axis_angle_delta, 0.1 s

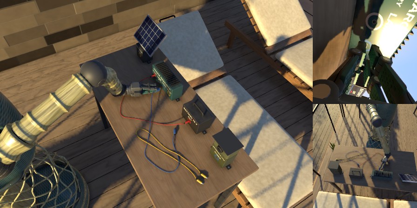R 928 -10 45, 92 -38 -9, 9 0 100, 9. Base. Camera 410 -889 1277, 31 50 -81, 86 -51 1

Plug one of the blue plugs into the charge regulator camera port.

position: 1.5 0.1 -0.2; rotation: 0.09 -0.77 0.63 1.7; gripper: 0.0
